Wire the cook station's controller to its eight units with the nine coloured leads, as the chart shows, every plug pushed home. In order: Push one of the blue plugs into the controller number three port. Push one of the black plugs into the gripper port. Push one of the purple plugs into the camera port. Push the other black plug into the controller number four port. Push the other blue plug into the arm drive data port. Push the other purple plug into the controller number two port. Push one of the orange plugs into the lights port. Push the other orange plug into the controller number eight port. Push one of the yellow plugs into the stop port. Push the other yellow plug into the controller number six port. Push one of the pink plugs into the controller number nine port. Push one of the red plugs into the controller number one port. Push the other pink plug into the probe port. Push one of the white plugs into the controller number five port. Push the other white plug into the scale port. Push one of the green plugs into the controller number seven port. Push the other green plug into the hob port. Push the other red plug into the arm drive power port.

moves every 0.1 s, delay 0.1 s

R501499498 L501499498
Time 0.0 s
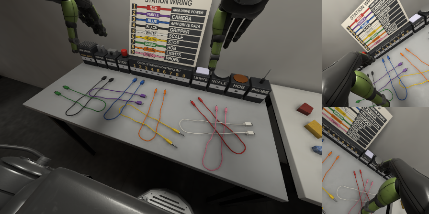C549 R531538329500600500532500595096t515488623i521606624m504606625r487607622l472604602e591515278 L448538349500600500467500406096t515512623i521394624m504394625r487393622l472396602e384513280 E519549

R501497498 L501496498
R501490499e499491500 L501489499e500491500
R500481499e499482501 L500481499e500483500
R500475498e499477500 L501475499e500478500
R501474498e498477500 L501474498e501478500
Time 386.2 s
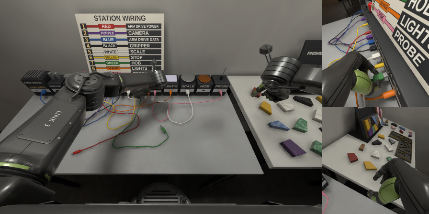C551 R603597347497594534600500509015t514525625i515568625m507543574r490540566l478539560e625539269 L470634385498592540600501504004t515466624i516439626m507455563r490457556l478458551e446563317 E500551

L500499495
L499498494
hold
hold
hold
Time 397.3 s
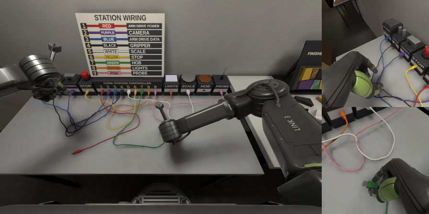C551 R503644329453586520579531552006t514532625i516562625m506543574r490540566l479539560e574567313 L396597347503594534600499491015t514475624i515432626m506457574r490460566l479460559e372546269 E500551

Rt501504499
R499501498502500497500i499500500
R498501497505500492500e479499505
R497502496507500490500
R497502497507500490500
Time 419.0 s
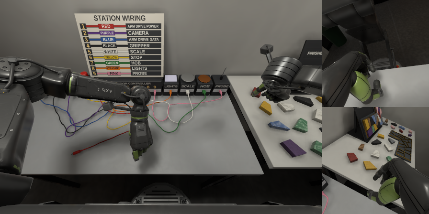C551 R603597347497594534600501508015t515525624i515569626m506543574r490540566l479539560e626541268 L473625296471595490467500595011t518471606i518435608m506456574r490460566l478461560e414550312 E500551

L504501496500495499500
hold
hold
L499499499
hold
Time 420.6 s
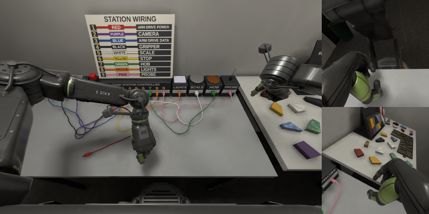C551 R602597347497594534600500509015t515525624i515569626m506543574r490540566l479539560e627541269 L474626294473596487458500591011t518471606i518435608m506456574r490460566l478461560e415551311 E500551

B511563499
B511563500
B510563500
B510559499
B509553499
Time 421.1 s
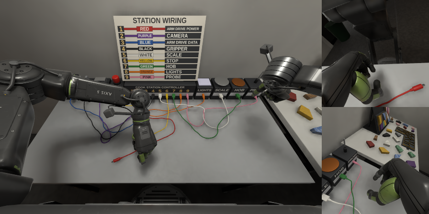C551 R603597347497594534600500509015t515525624i515569626m506543574r490540566l479539560e626541268 L476626294473596487458500591011t518471606i518435608m506456574r490460566l478461560e414551312 E500551

B507545500
B506535500
B504523500
B502511500
hold
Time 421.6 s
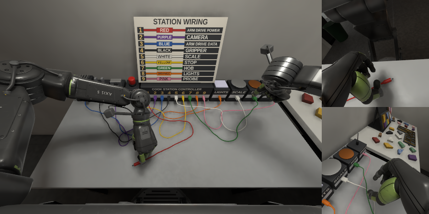C551 R604597346497594534600500509015t515525624i515568626m506543574r490540566l479539560e628541267 L477627293474596487458501591011t518471606i518435608m506456574r490460566l478461560e416551311 E500551

hold
hold
hold
hold
L496509499
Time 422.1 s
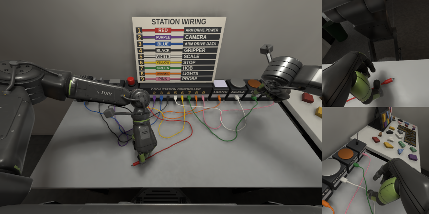C551 R603597347497594534600500509015t515525624i515568626m506543574r490540566l479539560e625541268 L475626294473596487458500591011t518471606i518435608m506456574r490460566l478461560e413551312 E500551

L497518498
L497526498
L497530498501500500500
L496527498
L496519498
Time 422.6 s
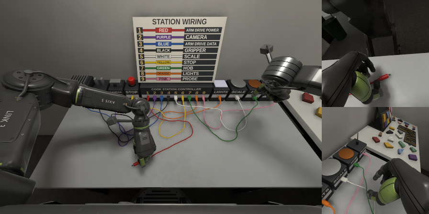C551 R603597347497594534600500509015t515525624i515568626m506543574r490540566l479539560e626541268 L474639293473596488458500591011t518471606i518435608m506456574r490460566l478461560e415557312 E500551

L497510499
hold
hold
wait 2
L498501496
L496504493500499500500
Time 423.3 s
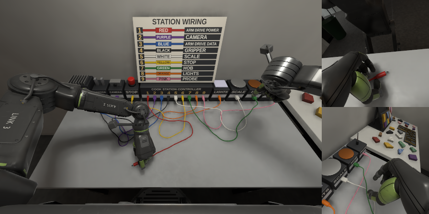C551 R603597347497594534600500509015t515525624i515568626m506543574r490540566l479539560e626541268 L474643293474596488458500591011t518471606i518435608m506456574r490460566l478461560e415560312 E500551

L495508491
L495510491
L497511494
L499511497
L499509499
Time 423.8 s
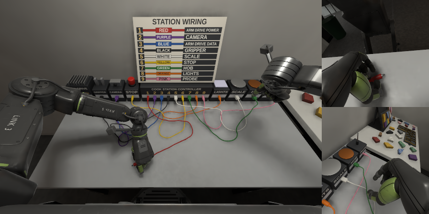C551 R603597347497594534600500509015t515525624i515568626m506543574r490540566l479539560e626541268 L472646290473596488458500591011t518471606i518435608m506456574r490460566l478461560e414563311 E500551

L499505499
hold
L499500499
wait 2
L499499499t500495500i500505500
L499498499
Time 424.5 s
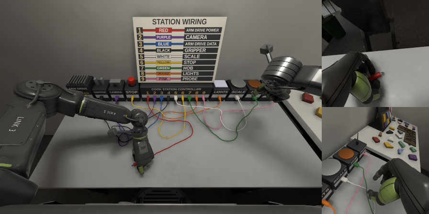C551 R603597347497594534600500509015t515525624i515568626m506543574r490540566l479539560e626541268 L472650289474596488458500591011t518471606i518435608m506456574r490460566l478461560e415565311 E500551

Li500505500
Li501505500
Lt500499500i501505500
Li500501500
L499497499t501496497i501505497m500500499r500500499l501499499
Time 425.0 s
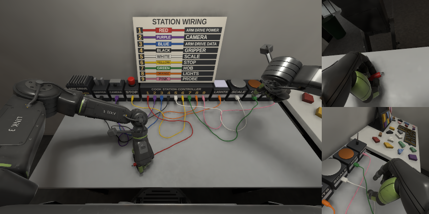C551 R603597347497594534600500509015t515525624i515568626m506543574r490540566l479539560e626541268 L472650289474596488458500591003t518467606i519442608m506456574r490460566l478461560e415565311 E500551

L499493499t501490494i502510493m500500497r500500497l501500497
L499482499t502485491i503515490l501500497
L499470499t501486493i502513492m500500497r500500497l501500497
L498458501500501500500t502485492i503515491m500500497r500500497l501500497
L494452503500503500500m500500497r500500497
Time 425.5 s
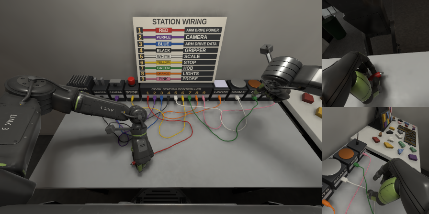C551 R603597347497594534600500509015t515525624i515568626m506543574r490540566l479539560e626541268 L472642289474596488458500591000t518465605i519443607m506456571r490460563l479461556e413560311 E500551

L485454509502510500500m500500497r500500497l500500498
L475460515503517500500i503515491m500500497r500500497l500500498
L468467520503522500500
L464471522503524501500t501485492m500500497r500499498l500499498
L462473524504525501500e491478492
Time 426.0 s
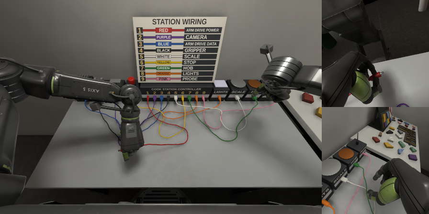C551 R603597347497594534600500509015t515525624i515568626m506543574r490540566l479539560e626541268 L463620297473596498479497598000t518465605i519444608m506456566r491460558l479461553e406545308 E500551

L461475524504526500500e487478489
L459480526504528500500m500499498r499499499l500499499
L458486527504528500500
L456493528505529499500
L455498529505530498500r500498499l500499500
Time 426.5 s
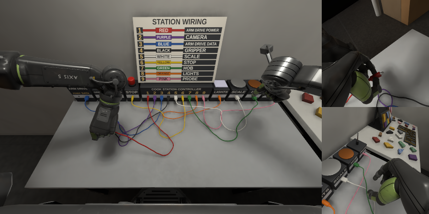C551 R603597347497594534600500509015t515525624i515568626m506543574r490540566l479539560e626541268 L442608312477596517528490596000t518465606i519443608m506455563r490459557l478459551e398536301 E500551

L454500530504530498500
L454500530504530498500e474498474
L454502530504530498500
L454505530504530498500
L456514528503528498500
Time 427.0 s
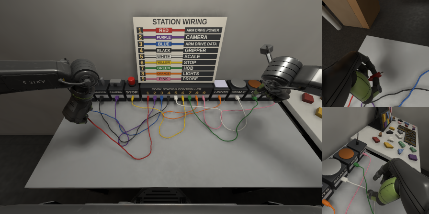C551 R603597347497594534600500509015t515525624i515568626m506543574r490540566l479539560e626541268 L419608329496595531572482566000t518465606i519443608m506455562r490457556l478458551e384536288 E500551

L459522527503526497500
L462529525503524497500
L464533524502523498500
L464534524502523498500
L464534524502523498500
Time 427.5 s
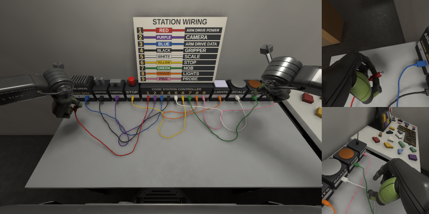C551 R603597347497594534600500509015t515525624i515568626m506543574r490540566l479539560e626541268 L399620343517594530593475526000t518465606i519443608m506455562r490457556l478458551e375543276 E500551

L464533525501521498500
L465531525501517498500
L471523522501511499500
L479514517501505500500
L489506509
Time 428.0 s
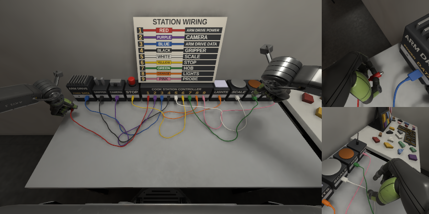C551 R603597347497594534600500509015t515525624i515568626m506543574r490540566l479539560e626541268 L383637356531593522595470494000t518465606i519443608m506455562r490457556l478458551e375550277 E500551

hold
L500499499
hold
hold
hold
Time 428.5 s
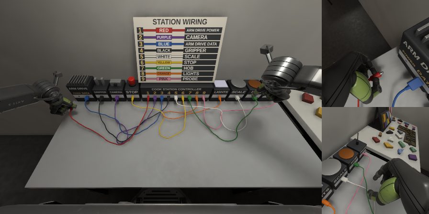C551 R603597347497594534600500509015t515525624i515568626m506543574r490540566l479539560e626541268 L380639359531592523595470493000t518465606i519443608m506455562r490457556l478458551e375551278 E500551

L501500500
hold
hold
hold
L502495490501500502500
L504493480501499505500
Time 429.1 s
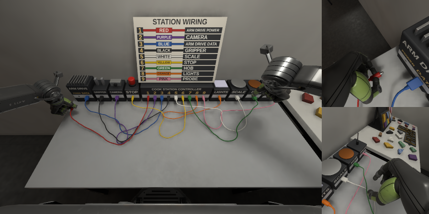C551 R603597347497594534600500509015t515525624i515568626m506543574r490540566l479539560e626541268 L380639359531592523595470493000t518465606i519443608m506455562r490457556l478458551e376551279 E500551

L508498473501497511500e492504487
Re500503501 L512506470502496516500e497509495
L513514472502495517500e503511505
L512520478503495515500
L507523486502497510500
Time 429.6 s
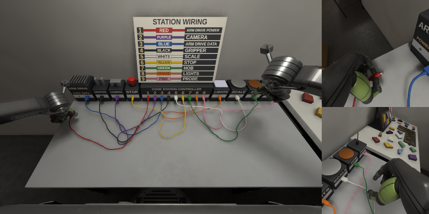C551 R603597347497594534600500509015t515525624i515568626m506543574r490540566l479539560e626542268 L383639348512596527599488497000t518465606i519443608m506455562r490457556l478458551e373553275 E500551

L503519494
L500514497
L499509498
L500504499
hold
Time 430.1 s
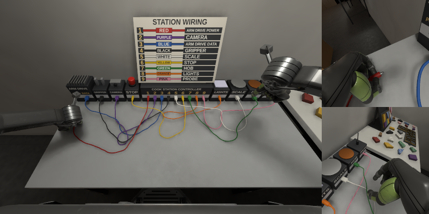C551 R603597347497594534600500509015t515525624i515568626m506543574r490540566l479539560e626542268 L385650343500596529600500500000t518465606i519444608m506455562r490457556l478458551e376558279 E500551

hold
hold
L500499499
hold
hold
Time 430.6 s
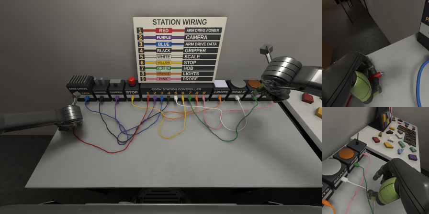C551 R603597347497594534600500509015t515525624i515568626m506543574r490540566l479539560e626542268 L385650343500596529600500500000t518465606i519444608m506455562r490457556l478458551e376558279 E500551

hold
L500499499
Lt503485492i503515490
hold
hold
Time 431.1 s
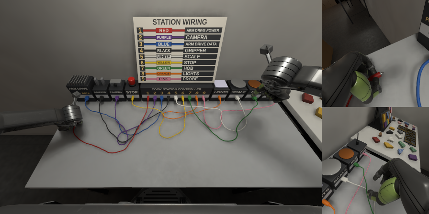C551 R603597347497594534600500509015t515525624i515568626m506543574r490540566l479539560e626542268 L385650343500596529600500500000t518465606i519444608m506455562r490457556l478458551e376558279 E500551

Lt502486493i503514491
Lt501493497i502507496
Lt500501500i500500501
Lt500503501i499498500
Lt500504501i499496500
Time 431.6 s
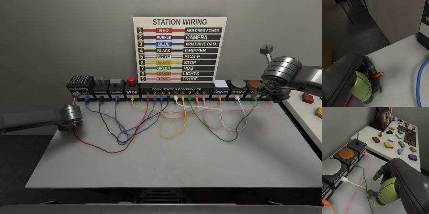C551 R603597347497594534600500509015t515525624i515568626m506543574r490540566l479539560e626542268 L385650343500596529600500500001t519465606i519443608m506455562r490457556l478458551e376558279 E500551

Lt500506500i499491499m500501503r500502502l500501502
Lt499507501m500501506r500501504l500501503
Lt499502500i499496500m500500507r500503505l501502506
Lm500500506r500501506
Lm500500506r500500504l500500503
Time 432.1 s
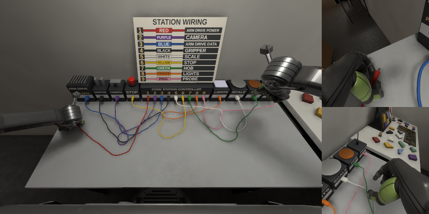C551 R603597347497594534600500509015t515525624i515568626m506543574r490540566l479539560e626542268 L385650343500596529600500500013t518473607i517434608m506456568r490459560l478460554e376558279 E500551

Lr500499503l500500502
L500498499r500500502l500500502
L500496499r500500502
L500489499
L500479499r500500501l501501501
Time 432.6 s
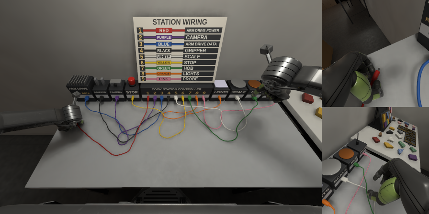C551 R603597347497594534600500509015t515525624i515568626m506543574r490540566l479539560e626542268 L385649343500596529600500500012t518472607i517434608m506456574r490459565l478460559e376557279 E500551

L500480499
L501490499
hold
hold
hold
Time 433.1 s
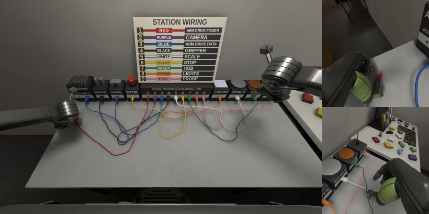C551 R603597347497594534600500509015t515525624i515568626m506543574r490540566l479539560e626542268 L385643343500596529600500500011t518472607i517434608m506456574r490459566l479461560e374555276 E500551

hold
L499498499
hold
hold
L500499499500499500500
L501499498500493500500
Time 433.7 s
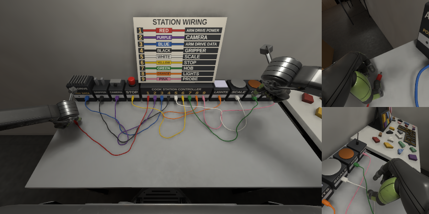C551 R603597347497594534600500509015t515525624i515568626m506543574r490540566l479539560e626542268 L385643343500596529600500500011t518472607i517434608m506456574r490459566l479461560e374555276 E500551

L503499498500487500500
L505499498499481500500
L506499498499476500500
L506500498500474500500
L506500498500475500500
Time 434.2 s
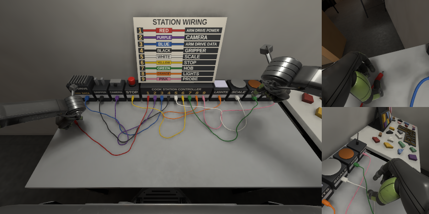C551 R603597347497594534600500509015t515525624i515568626m506543574r490540566l479539560e626542268 L386643342492596528596500527011t518472607i517434608m506456574r490459566l479461560e378557283 E500551

L506500498500475500500
L505500498500476500500
L504499498500480499500
L503499498499485499500
hold
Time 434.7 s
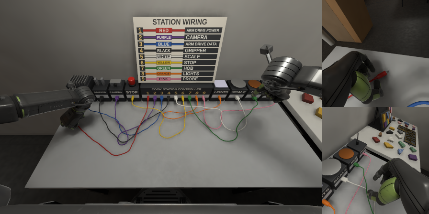C551 R603597347497594534600500509015t515525624i515568626m506543574r490540566l479539560e626542268 L389643341481596523577500564011t518472607i517434608m506456574r490459566l479461560e385560291 E500551

L500500500500498500500
hold
L500499499
hold
L496501500
L492503502
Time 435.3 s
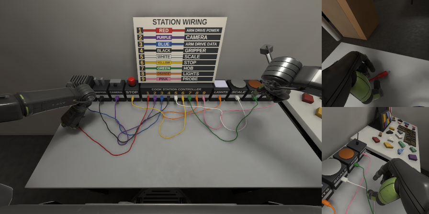C551 R603597347497594534600500509015t515525624i515568626m506543574r490540566l479539560e626542268 L389643341479596520570500571011t518472607i517434608m506456574r490459566l479461560e386561292 E500551

L490506502
L491508502500501500500
L494510501
L497510500
L499508500
